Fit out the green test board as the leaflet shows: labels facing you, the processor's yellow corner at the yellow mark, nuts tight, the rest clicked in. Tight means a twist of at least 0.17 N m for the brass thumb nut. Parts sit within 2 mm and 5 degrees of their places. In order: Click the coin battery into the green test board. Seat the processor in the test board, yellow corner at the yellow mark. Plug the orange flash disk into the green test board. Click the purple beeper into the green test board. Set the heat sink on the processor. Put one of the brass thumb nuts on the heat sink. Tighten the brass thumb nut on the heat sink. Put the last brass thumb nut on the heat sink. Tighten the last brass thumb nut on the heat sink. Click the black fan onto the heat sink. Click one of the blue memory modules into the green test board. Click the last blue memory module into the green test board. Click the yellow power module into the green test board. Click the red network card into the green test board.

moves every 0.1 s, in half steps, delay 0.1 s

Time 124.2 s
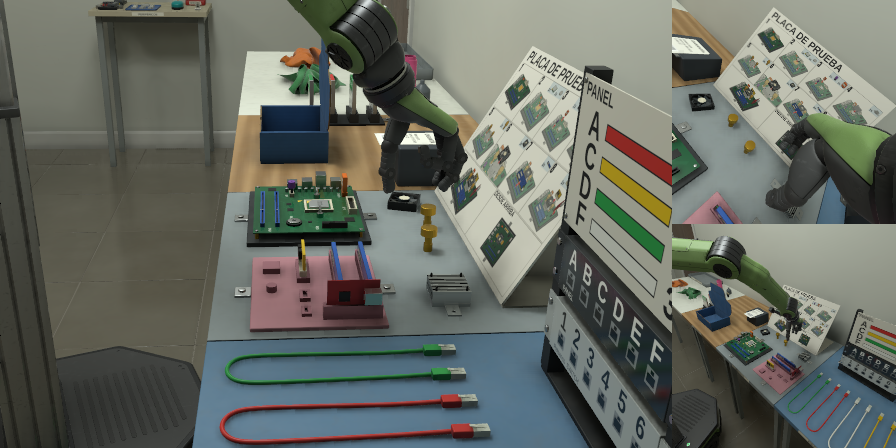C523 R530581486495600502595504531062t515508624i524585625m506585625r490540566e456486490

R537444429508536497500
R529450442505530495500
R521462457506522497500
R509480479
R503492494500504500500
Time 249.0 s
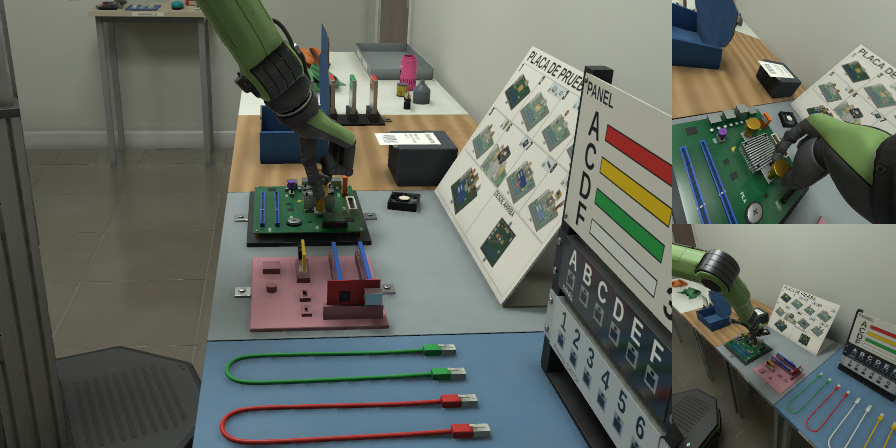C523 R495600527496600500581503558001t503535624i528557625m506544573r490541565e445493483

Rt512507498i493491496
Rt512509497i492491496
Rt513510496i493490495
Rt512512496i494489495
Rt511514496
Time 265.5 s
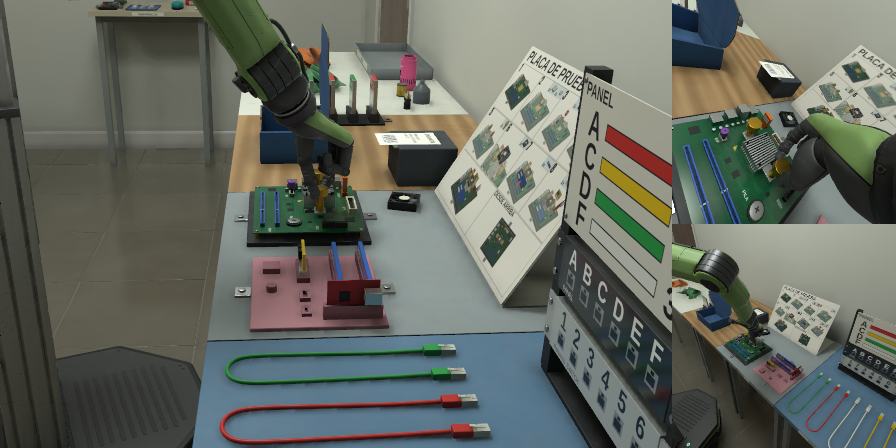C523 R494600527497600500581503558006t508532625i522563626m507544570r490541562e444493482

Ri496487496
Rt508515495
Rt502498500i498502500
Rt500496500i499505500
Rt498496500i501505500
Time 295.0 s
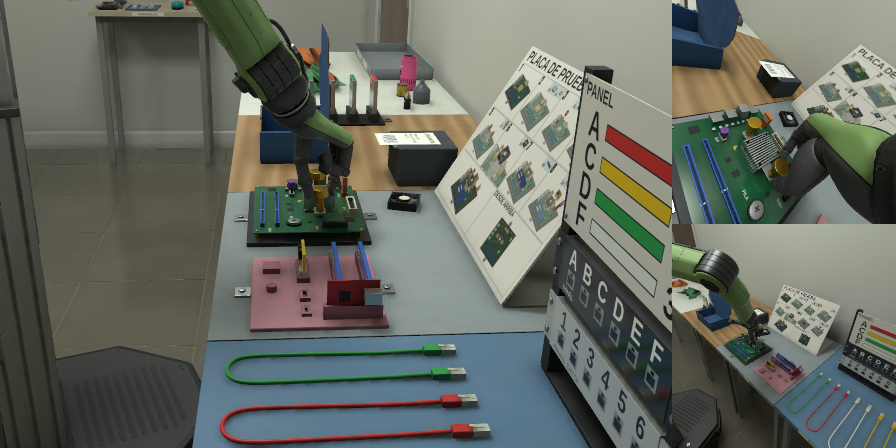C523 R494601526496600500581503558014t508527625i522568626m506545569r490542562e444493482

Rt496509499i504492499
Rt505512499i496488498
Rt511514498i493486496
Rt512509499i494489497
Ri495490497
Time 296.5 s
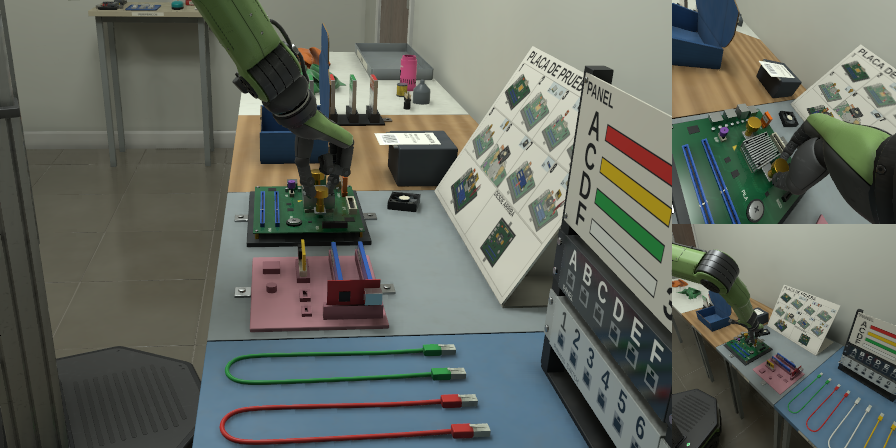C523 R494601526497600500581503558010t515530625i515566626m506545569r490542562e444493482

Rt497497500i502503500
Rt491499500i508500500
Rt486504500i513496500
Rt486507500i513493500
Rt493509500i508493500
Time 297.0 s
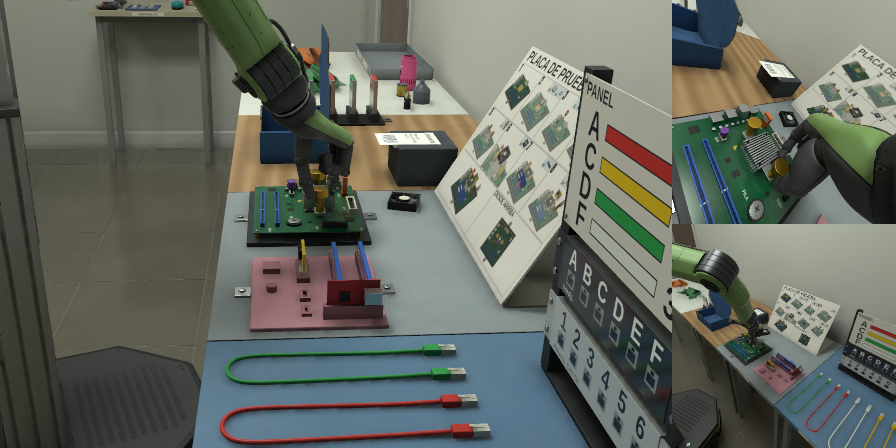C523 R494601526496600500581503558013t504528625i525567626m506545569r490542562e444493482

Rt502511499i500490498
Rt509514499i494487497
Rt511513498i493486496
Rt511508499i494490497
Rt512508498
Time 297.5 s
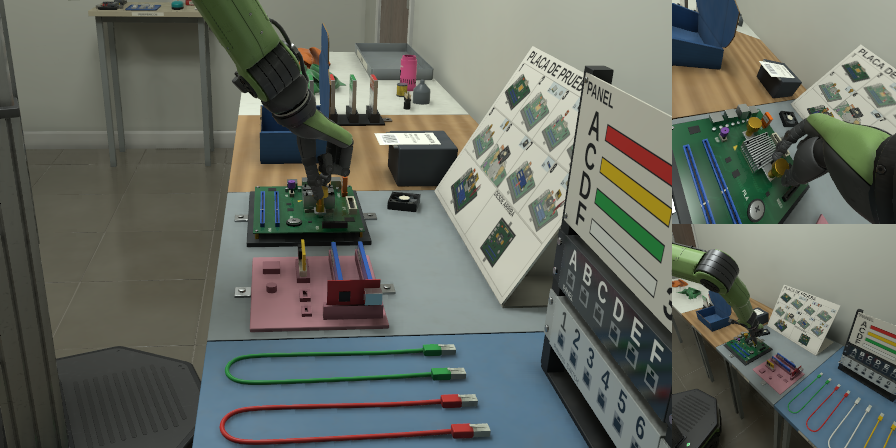C523 R494600527496600500581503558000t502537625i528559626m506545569r490542562e444493482

Rt512508498i494490496
Rt513510497i494490496
Ri494489495
Rt512512496i494488495
Rt511513495i495487495
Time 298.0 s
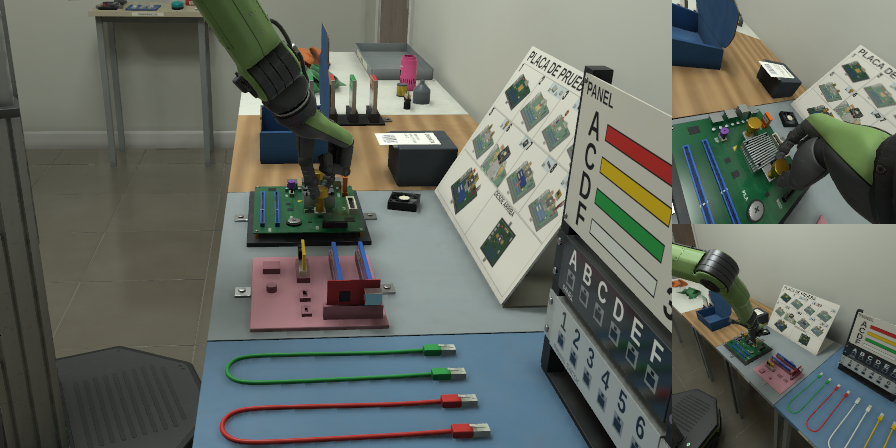C523 R494600527497600500581503558007t508532625i522563626m506545569r490542562e444493482

Rt510514495i496486496
Ri499486496
Rt501498500i498502500
Rt500495500i500505500
Rt498495500i501504500
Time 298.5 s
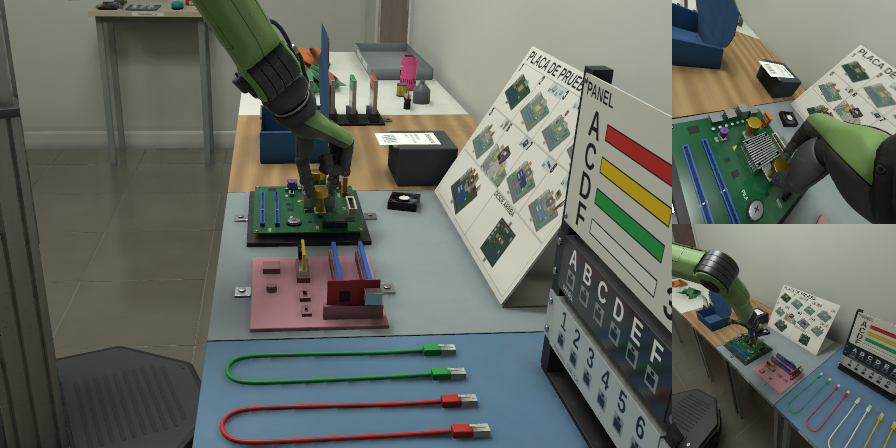C523 R494600527497600500581503558011t515530625i515566626m506545569r490542562e444493482

Rt494498500i506502500
Rt488502500i511498500
Rt485506500i513494500
Rt489508499i510493499
Rt498510499i503491499
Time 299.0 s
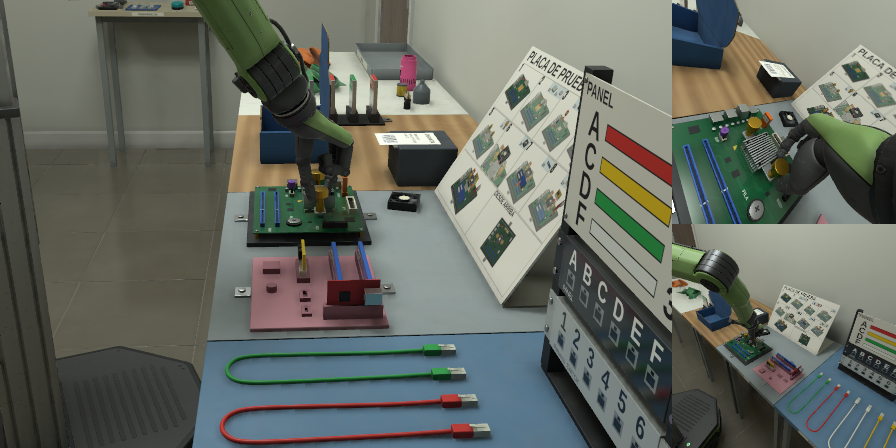C523 R494600526496600500581503558011t502529625i528565626m506545569r490542562e444493482

Rt507513499i496488498
Rt511514498i493486496
Rt512508499i494490497
hold
Rt512508498i494490496
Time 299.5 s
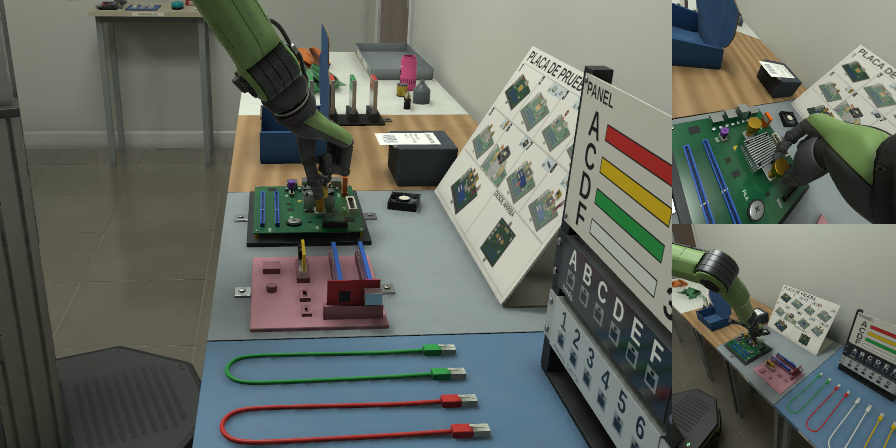C523 R494600527496600500581503558001t503537625i527560626m506545569r490542562e444493482

Rt512509498i494490496
Rt512510497i494489496
Rt512511496i494489495
Rt512513495
Ri496487495
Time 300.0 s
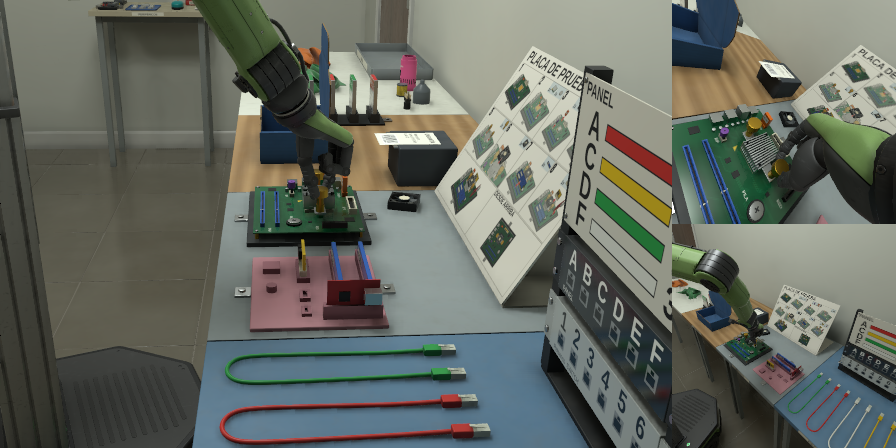C523 R494600527496600500581503558007t509532625i520564626m506545569r490542562e444493482

Rt509515495i498486496
Rt503499500i497500500
Rt501496500i498503500
Rt500495500i500504500
Rt496497500i503503500
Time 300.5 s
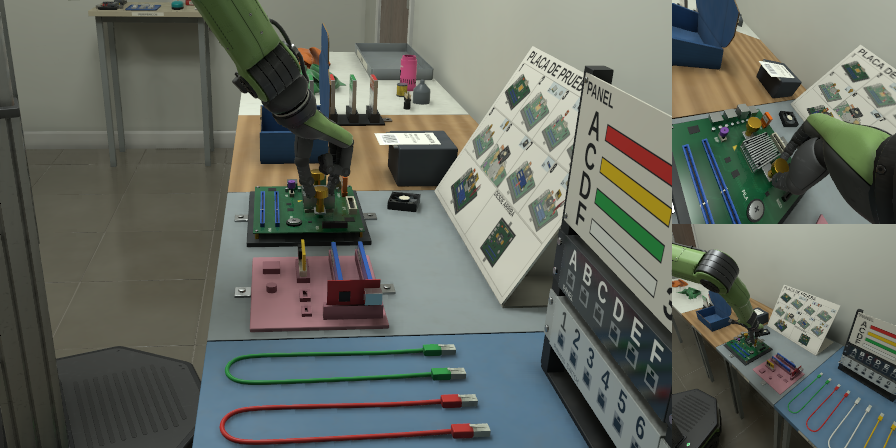C523 R494600527497600500581503558012t515529625i515567626m506545569r490542562e444493482

Rt490500500i509500500
Rt486505500i513495500
Rt487507500i513493500
Rt494509499i506492499
Rt504511499i499489498
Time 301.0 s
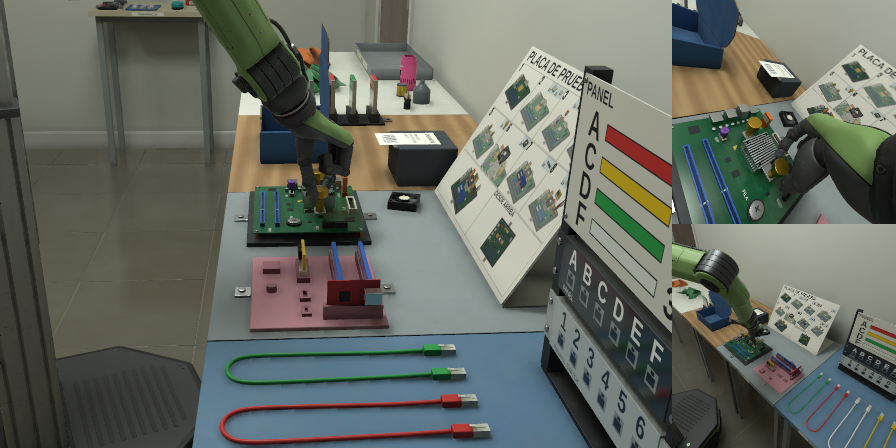C523 R494600527496600500581503558008t500531625i530564626m506545569r490542562e444493482

Rt510514498i493486496
Rt513509499
Ri494490497
Rt512508499
Rt512509498i494490496
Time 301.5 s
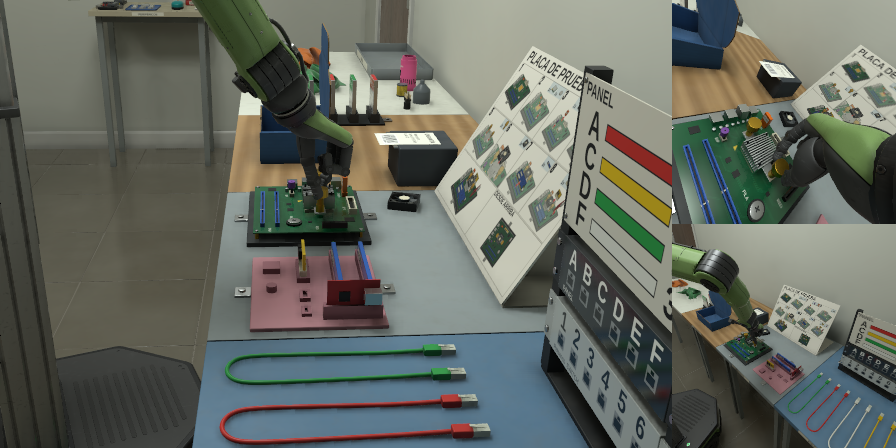C523 R494600527496600500581503558002t503536625i527560626m506545569r490542562e444493482

Rt512510497i494489496
Rt512511496i493489495
Rt512512496
Rt511513495i495487495
Rt510514495i497486496
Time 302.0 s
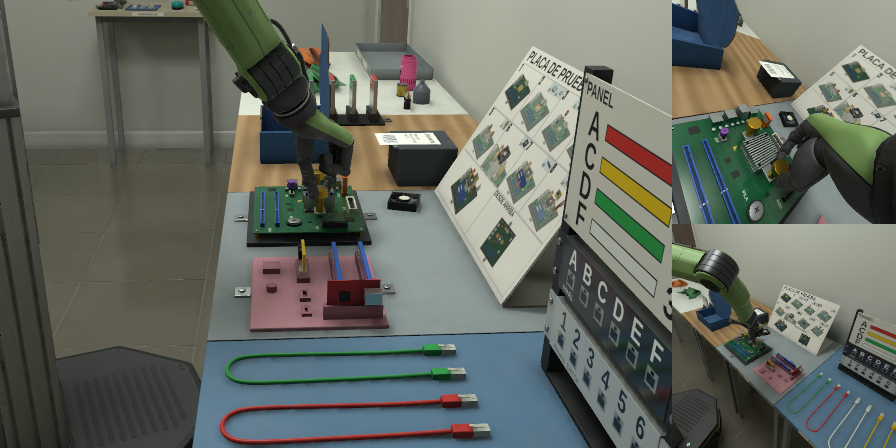C523 R494600527496600500581503558008t510532625i520564626m506545569r490542562e444493482

Rt504500500i496500500
Rt502497500i498503500
Rt501495500i499504500
Rt499496500i502503500
Rt493499500i507501500
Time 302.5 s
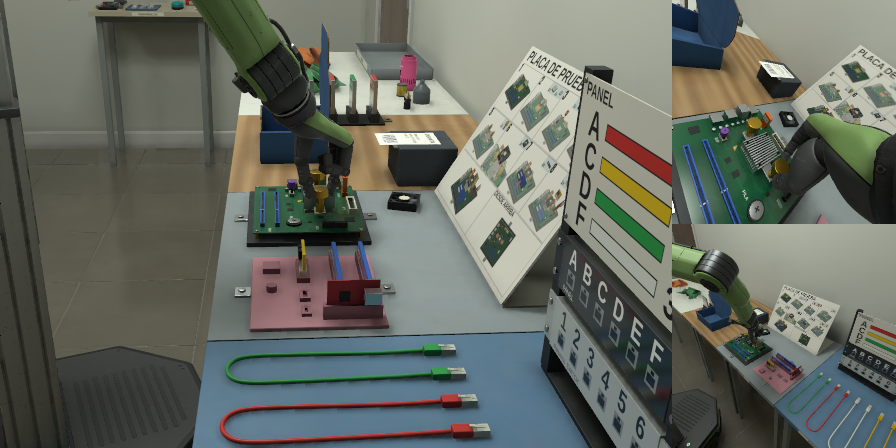C523 R494600527497600500581503558014t515528625i515568626m506545569r490542562e444493482

Rt488503500i512497500
Rt486507500i513494500
Rt491508500i509493500
Rt499510499i501491498
Rt508513498i495487497
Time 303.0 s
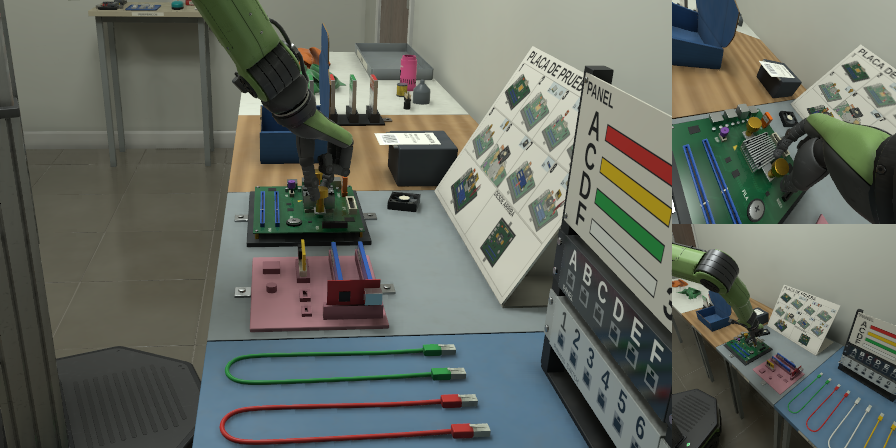C523 R494600527496600500581503558006t499532625i530563626m506545569r490542562e444493482

Rt511514498i493486496
Rt511507499i494490497
Rt511507499
Rt512507498i495490496
Rt512508498i495490496
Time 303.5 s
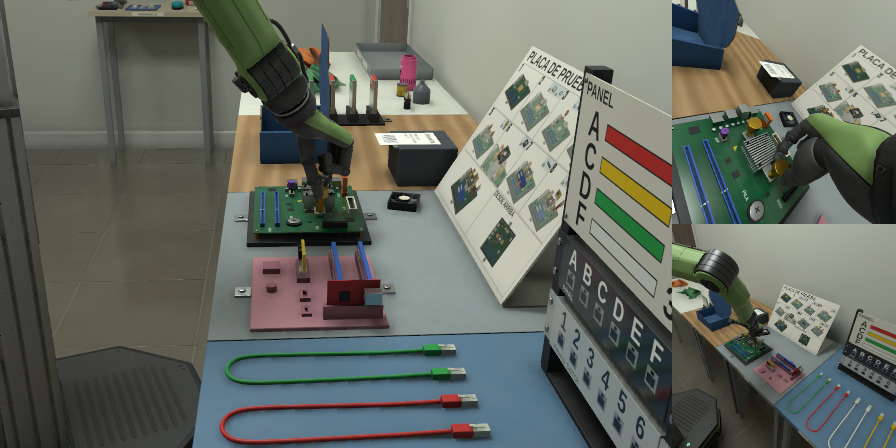C523 R494600527496600500581503558001t504536625i526560626m506545569r490542562e444493482

Rt512509497i494489496
Rt513510496i494489495
Rt513512496i494488496
hold
Rt511514496i497486496
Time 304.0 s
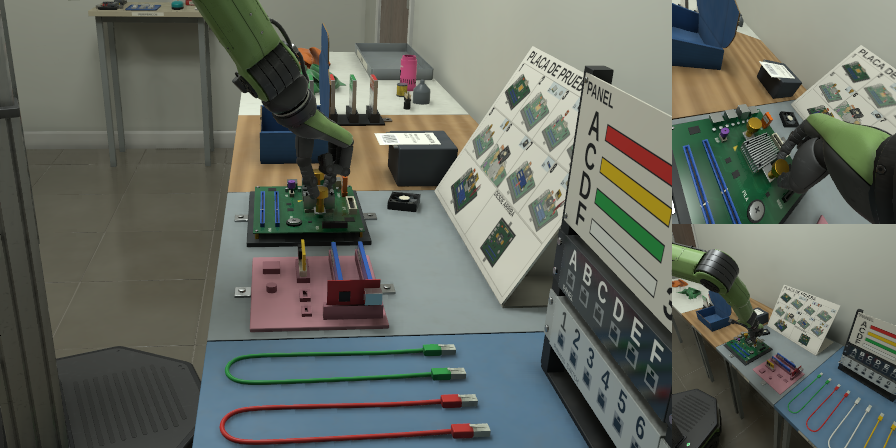C523 R494601527496600500581503558007t509532624i519564626m506545569r490542562e444493482

Rt506498500i497501500
Rt505495500i498504500
Rt504494500i500504500
Rt497497500i505502500
Rt490501500i510499500
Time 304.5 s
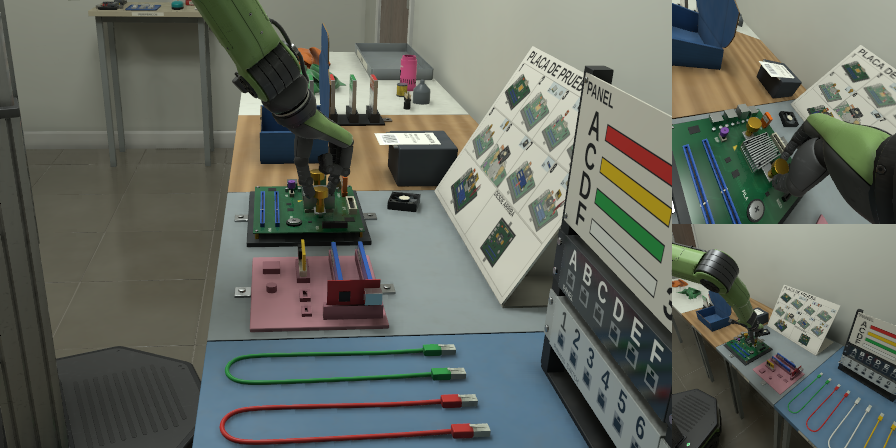C523 R494600527497600500581503558014t514527625i515568626m506545569r490542562e444493482

Rt486506500i514495500
Rt487507500i511494500
Rt495509500i504492499
Rt505512499i497489497
Rt511515498i493486496
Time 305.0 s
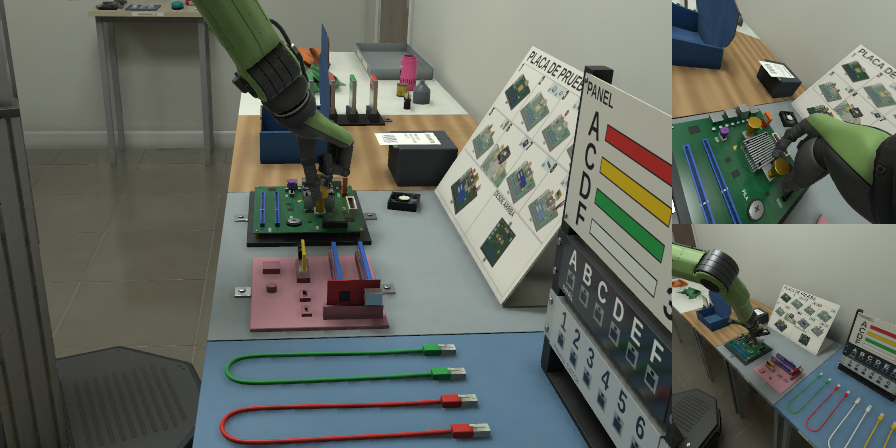C523 R494600527496600500581503558004t499534625i530561626m506545569r490542562e444493482

Rt513509499i494489497
hold
Rt512508498i495490496
Rt512508498i494490496
Rt513509497i493490496
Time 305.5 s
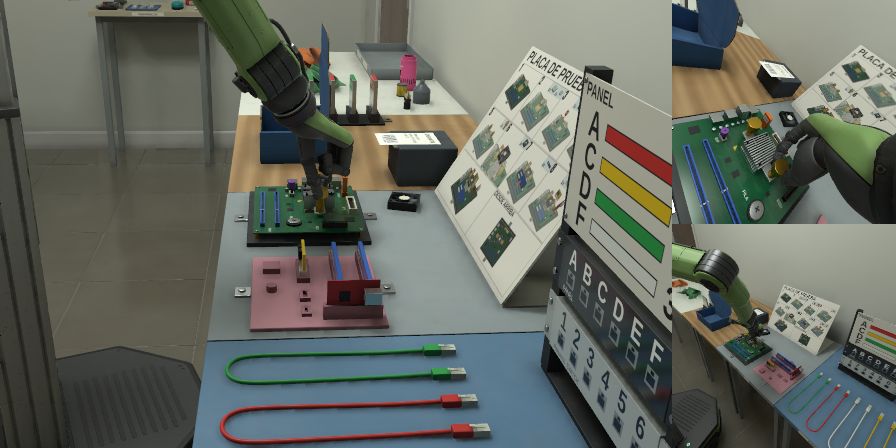C523 R494600527496600500581503558001t503536624i526560626m506545569r490542562e444493482

Rt514510497
Rt514511497i494489496
Rt514512496
Rt514513496i496487496
Rt510498501i496502500
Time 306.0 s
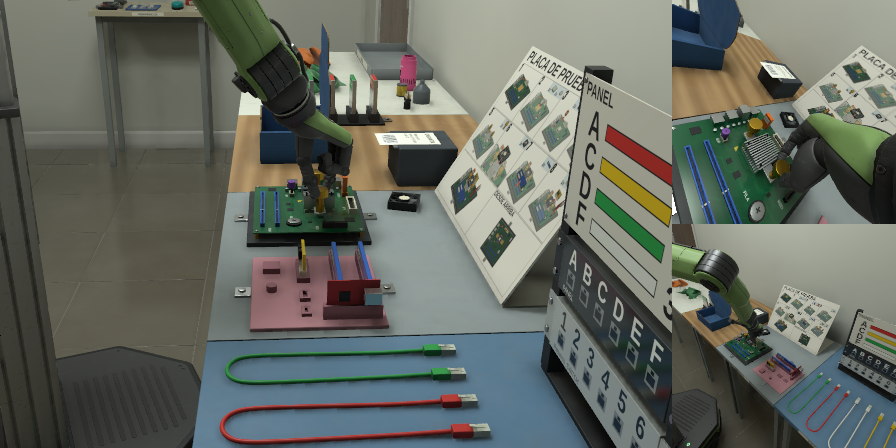C523 R494600527496600501581503559006t506533624i519563626m506545569r490542562e444493482

Rt509496501i497504500
Rt507494500i499505499
Rt500496499i502503499
Rt492499500i508500500
Rt486504500i512496500
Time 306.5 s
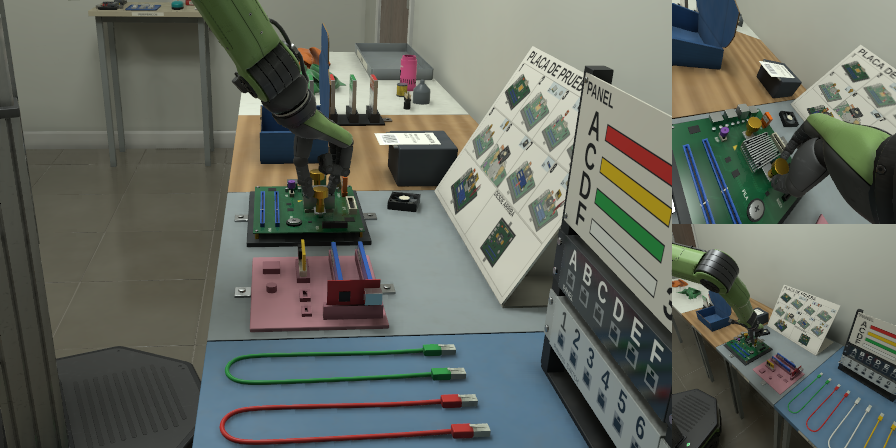C523 R494600527497600500581503558015t514527624i517569626m506545569r490542562e444493482

Rt486507500i513493500
Rt492508500i507492500
Rt502511500i500490499
Rt509514499i494487497
Rt511514498i493486496
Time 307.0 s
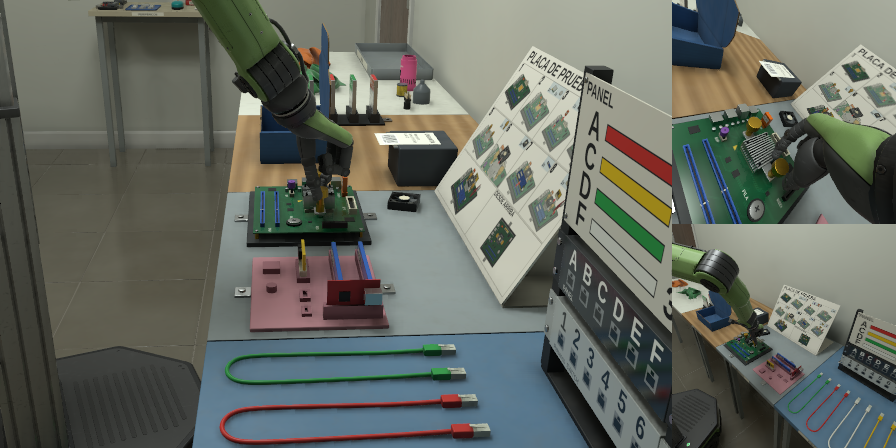C523 R494600527496600500581503558001t501536625i529560626m506545569r490542562e444493482

Rt511508499i494490497
Rt512508498
Ri494490496
Rt513509497
Rt514509497i494490495
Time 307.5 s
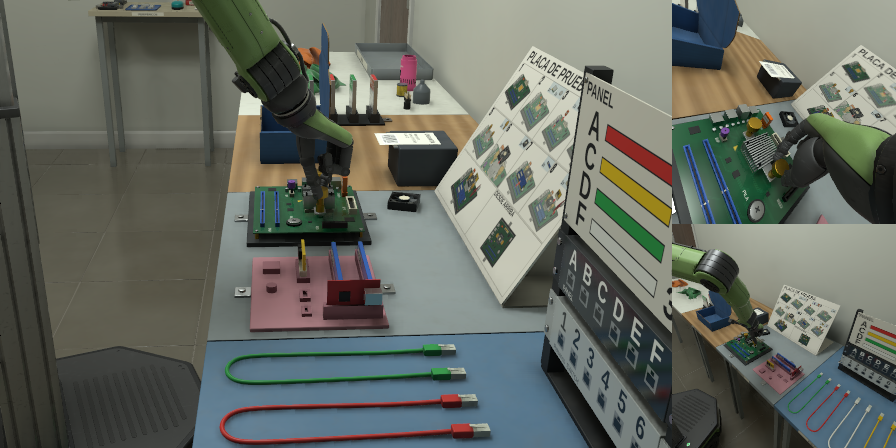C523 R494600527496600500581503558002t502536624i525560626m506545569r490542562e444493482

Rt515510497i494489496
Rt516511497i494489496
Ri495488496
hold
Rt510509498i499490497
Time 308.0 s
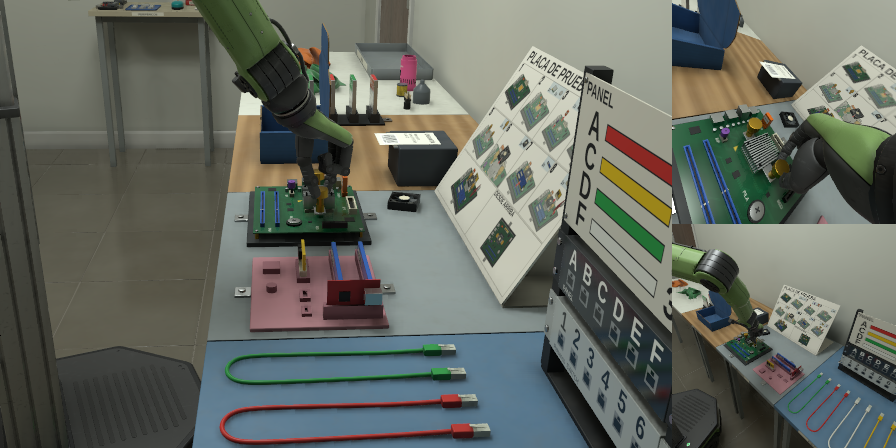C523 R494600527497600500581503558006t507533624i517564626m506545569r490542562e444493482

Rt508499500i499499499
Rt507493500i499505499
Ri499505500
hold
hold
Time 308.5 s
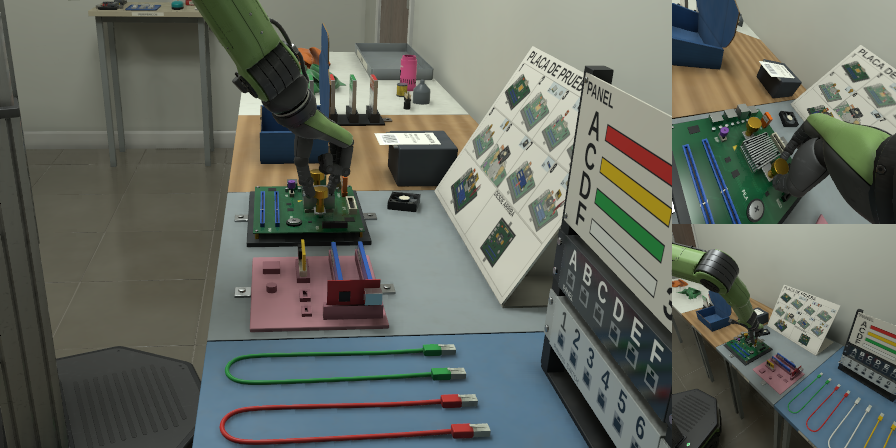C523 R494600527497600500581503558015t515527624i515569626m506545569r490542562e444493482

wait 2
Rt500499500i500499499m500500502r500499501
Rm500499504r500498504
hold
Rt500496500i500502500m500499503
hold
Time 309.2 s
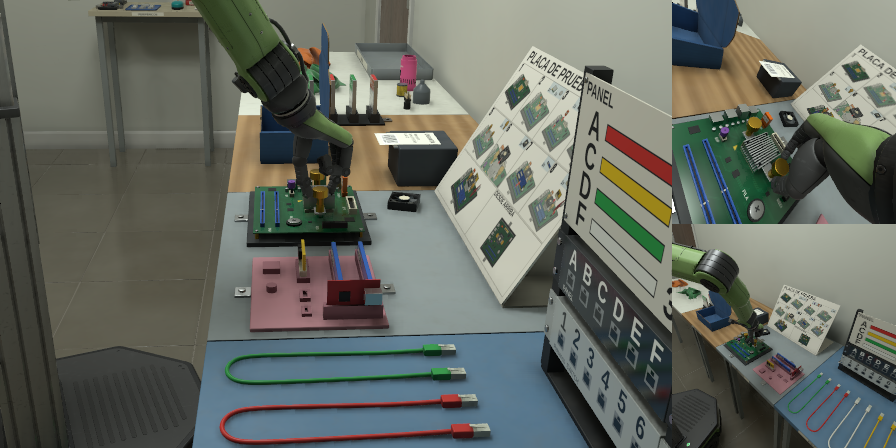C523 R494600527496600500581503558016t515526624i515569625m506544573r490540565e444493482

Ri500502500
hold
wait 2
R500496500
R500486500e502484502
R500474500e502474502
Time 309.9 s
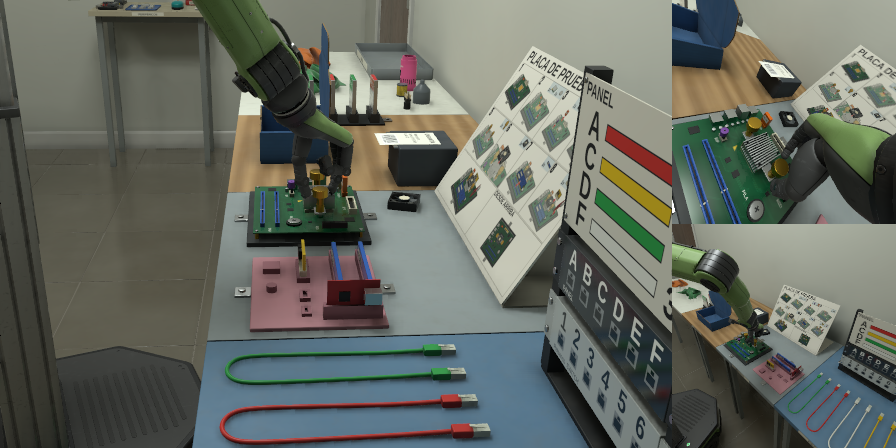C523 R494599527496600500581503558020t515522624i515571625m506543574r490540566e444492482

R498472500e500470500
R498482500e500482500
hold
hold
hold
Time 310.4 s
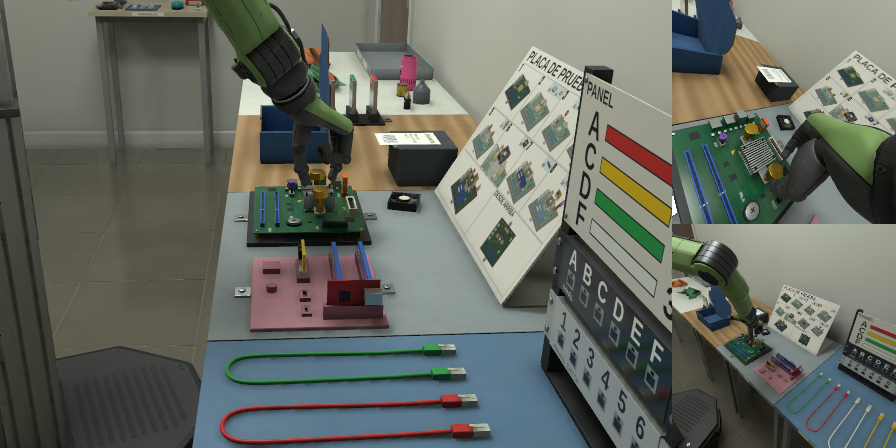C523 R494596526496600500581503558020t515522624i515571625m506543574r490540566e444488482

Rt500498501i500504501m500500503
Rt500489502i501514502m499502517
Rt500477501i502525501m498519539
Rt500471499i505526499m498547547
Rt501476497i506521497m501559533
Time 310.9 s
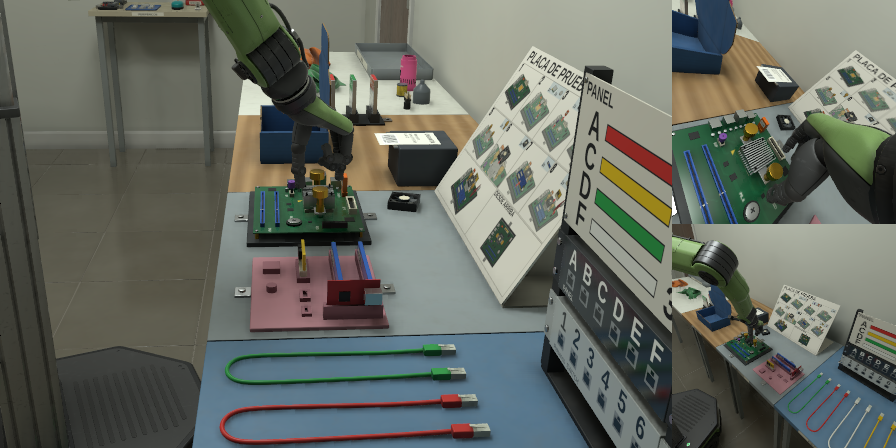C523 R494596527496600500581503558060t515502626i517595627m504559613r490540566e444488482

Ri506511497m502542512
Rm502524500
hold
Rm500505500
hold
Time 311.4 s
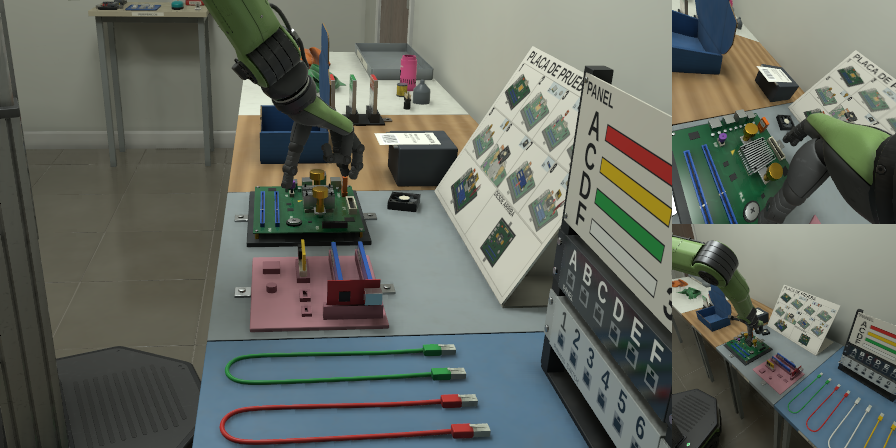C523 R494596527496600500581503558096t516488623i523602626m506607625r490540566e444488482

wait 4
R520488499502490500500t499511501i501497500m500494500
R542472496504480499500t499517501i501491500m500487500
R564454496506470499500t499516501
R572440496506466499500t500511500m500488500
R574426498504462501500i500494499m500490500
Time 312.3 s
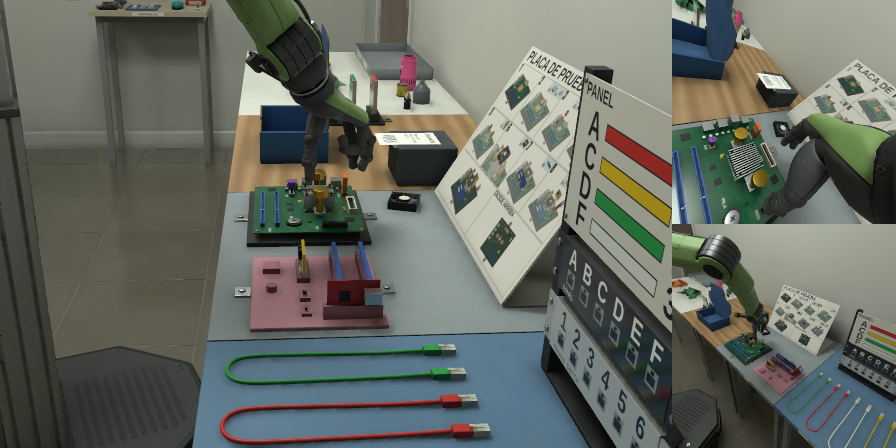C523 R503589526497600503571501570074t515504624i524592626m506595625r490540566e452482487

R568416499502462502500i500497499m500495500
R563408502503462504500i500496500m500496500
R555406503503466504500t500501500i500501500m500499500
R543416504501472504500t500506500i500498500m500497500
R529436504500480502500t500501500i500497500m500499500
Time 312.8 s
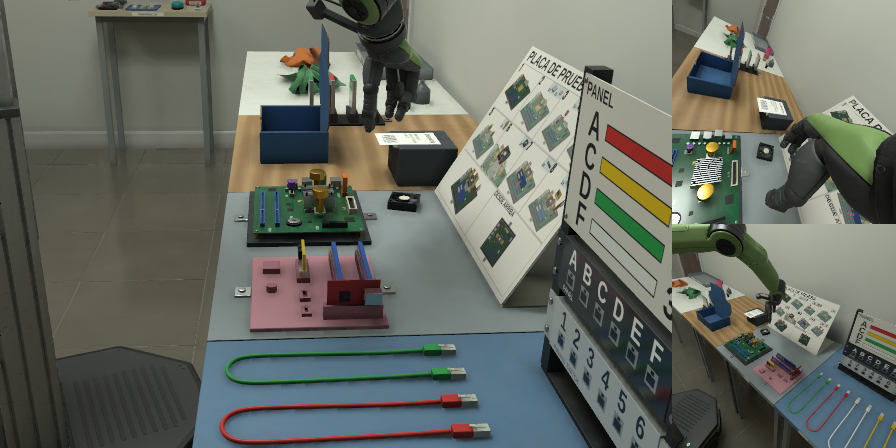C523 R520567526493600504545500589064t515508624i524589626m506587625r490540566e463469497

R512464502500488502500t500504500m500498500
Rt500497500m500500501
Rm500500501
Rm500501500
Rm500500499
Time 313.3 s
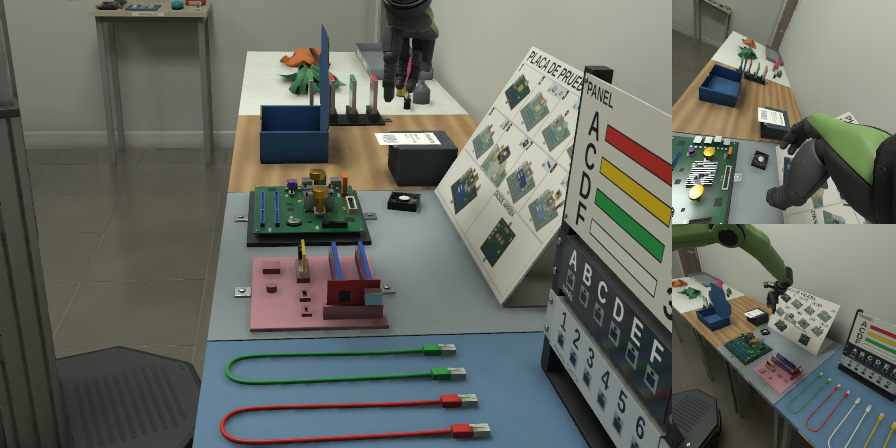C523 R522561526492600503539500592062t515509624i524586625m506586626r490540566e464467499

hold
B500500505
B500500519
R500498502 B500500538
R503498506 B500500552
B500500555
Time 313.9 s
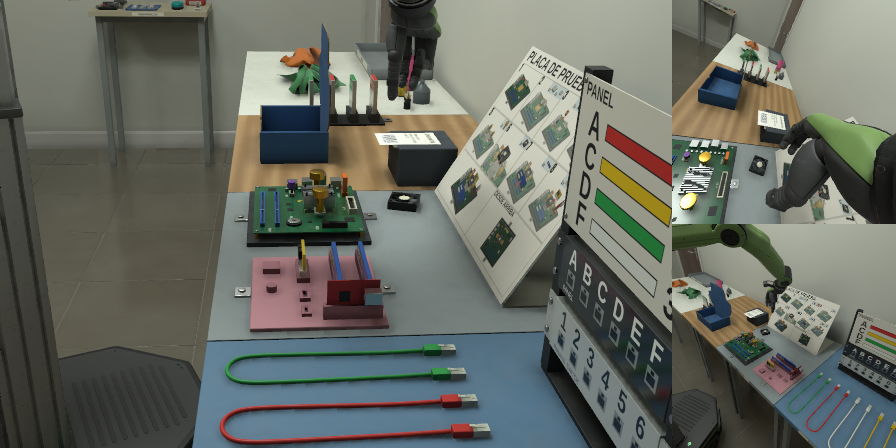C523 R526561537492600503532500595062t515508624i524586625m506585625r490540566e472467508

B500500547
B500500529
hold
R497500494
hold
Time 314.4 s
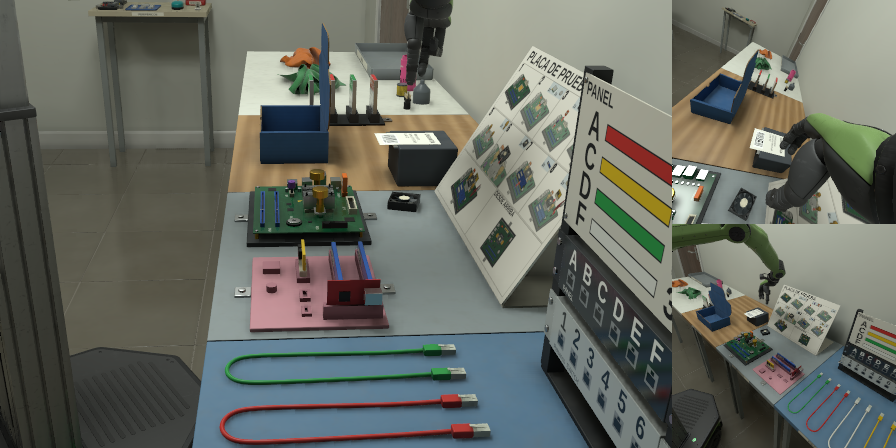C523 R531561556491600501521501598062t515508624i524586625m506585625r490540566e479467518

hold
hold
hold
hold
hold
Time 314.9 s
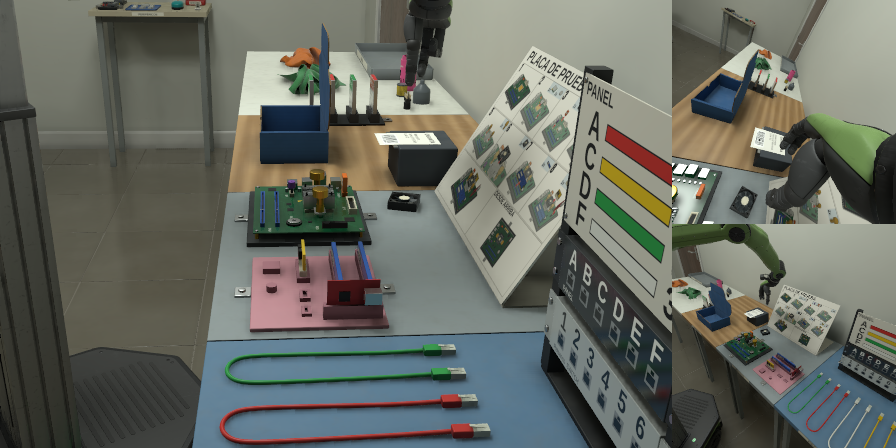C523 R531561555491600502522500598062t515508624i524586625m506585625r490540566e478467518

hold
hold
hold
R498502498
R495506495
hold
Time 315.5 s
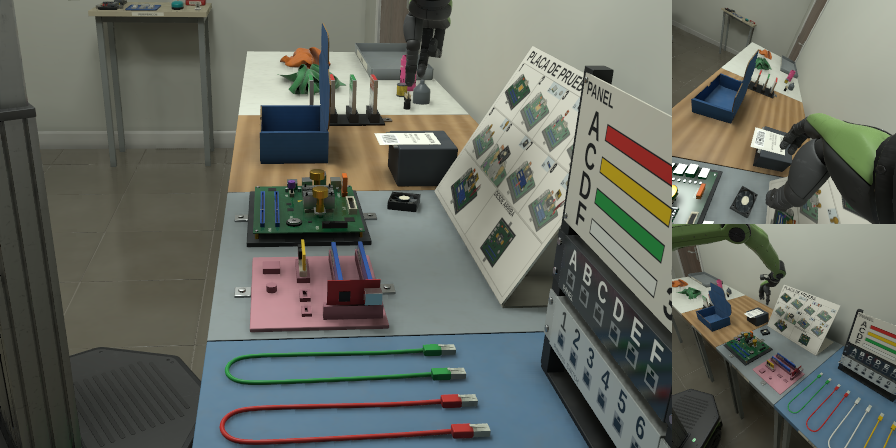C523 R530561554491600502522500598062t515508624i524586625m506585625r490540566e478468517

hold
R498500500500500500500
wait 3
R500502500
R500508500e500510500
R500520502e500522500
R500534502e500536500
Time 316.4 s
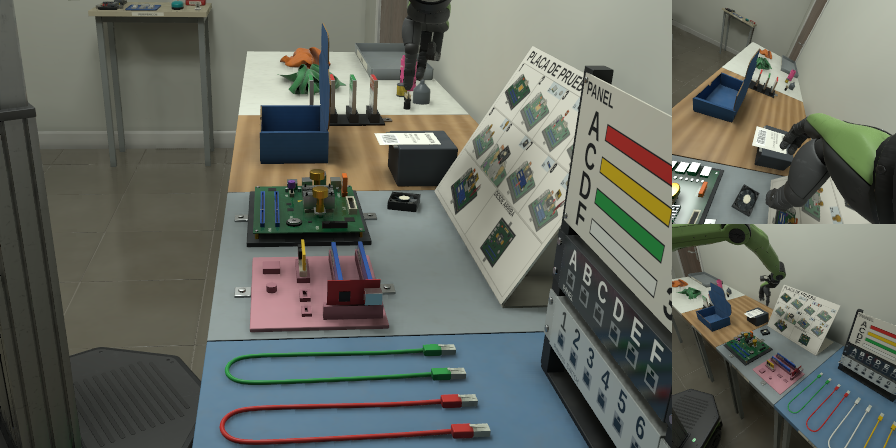C523 R530563554491600502522500598062t515508624i524586625m506585625r490540566e478470517

R500544500e500542500
R500554500e500546500
R500556500e500548500
R502554502e500548500
R502548502e500546500
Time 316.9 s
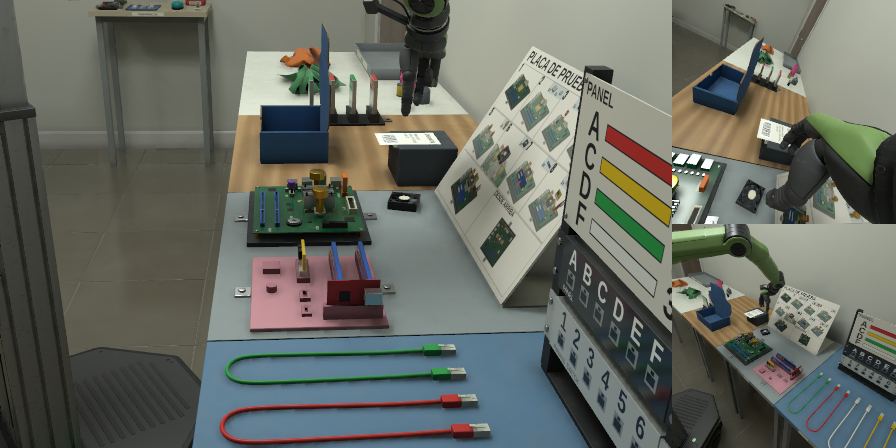C523 R530575554492600501522501598062t515508624i524586625m506585625r490540566e478482517

R502548502e500546500
R502548502e500546500
R502548502e500546500
R502550502e500546500
R502548500e500546500
